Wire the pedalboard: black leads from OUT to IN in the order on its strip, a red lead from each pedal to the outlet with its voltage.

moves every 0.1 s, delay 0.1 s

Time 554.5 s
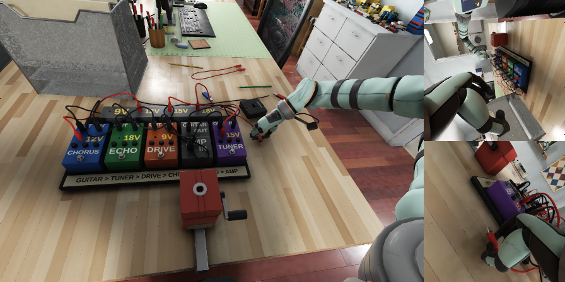C550 R548621349491599505403493475001t518529590i515547591m505538553e602539301 L360548271492564576401501489020t513483591i514438592m505463562e376528175 E476538

R503500490495518498500
R503500490494518498500e504491493
R503500490494519498500e505493493
R503500489495519498500e507495491
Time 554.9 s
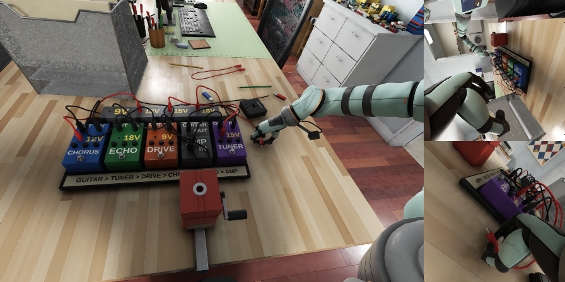C550 R549621345495600500400495500001t517529590i515548591m505538553e605536298 L360548271492564576401501489020t513483591i514438592m505463562e376528175 E476538

R504500489496517498500
R503501491496513498500
R502503492497509499500
R502503494498505499500
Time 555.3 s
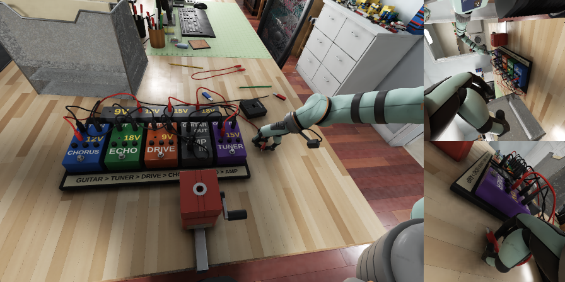C550 R550623341497600493404499527001t517529590i515548591m505538553e608534293 L360548271492564576401501489020t513483591i514438592m505463562e376528175 E476538

R501501497
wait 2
R501499499
hold
Rt500506497i501494497
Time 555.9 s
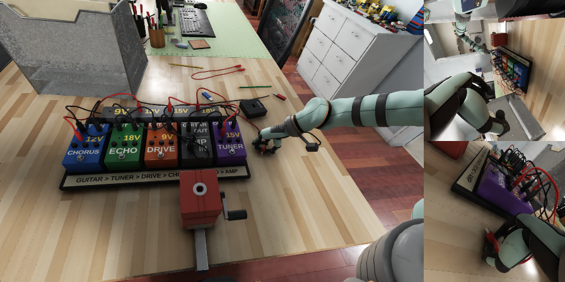C550 R550624340498600492405500530001t517529590i515548591m505538553e608534293 L360548271492564576401501489020t513483591i514438592m505463562e376528175 E476538

Rt500501500i500499500
Rt500499500i500501500
Rt501499500i500501500
Rt501498500i500502500
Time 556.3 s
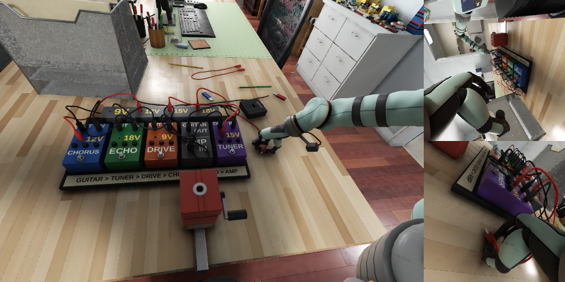C550 R550624340498600492405500530003t517528591i515549592m505538553e608534293 L360548271492564576401501489020t513483591i514438592m505463562e376528175 E476538

Rt500498500i499502500
R500499499t499493500i499509500m500499503
Rt498492500i499510500m500500505
Rt497492500i499509500m500500505
